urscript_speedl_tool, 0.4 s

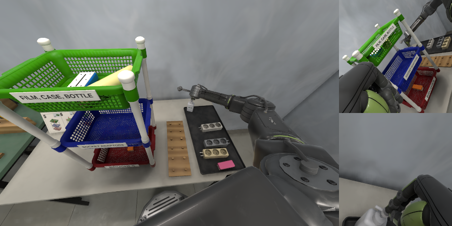R 180 555 654, 4 98 20, 35 -21 91, 0, tips 15 47 122, 24 50 125, 7 51 126, -10 40 60, -21 40 54. L -456 192 -68, 19 95 24, -58 31 -75, 0, tips 21 -44 80, 17 -48 124, 6 -44 74, -10 -40 66, -22 -39 59. Base. Head -22 48. Camera 692, 0 74 68, 100 0 0

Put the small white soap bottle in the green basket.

speedl(in_tool([0.011, 0.023, -0.052, -0.03, 0.03, 0.00]), a=5) # right
rq_move(255) # right
set_thumb([0.000, 0.000, 0.000]) # right
set_index([0.000, 0.000, 0.000]) # right
set_middle([0.000, 0.000, 0.000]) # right
set_ring([0.000, 0.002, -0.004]) # right
set_little([-0.001, 0.004, -0.007]) # right
speedl(in_tool([-0.004, -0.004, 0.003, -0.01, 0.00, 0.00]), a=5) # left
rq_move(255) # left
set_thumb([0.000, 0.000, 0.000]) # left
set_index([0.000, 0.000, 0.000]) # left
set_middle([0.000, 0.000, 0.000]) # left
set_ring([0.000, 0.000, 0.000]) # left
set_little([0.000, 0.000, 0.000]) # left
set_base([0.002, -0.001, -0.001])
set_head([0.00, 0.00])
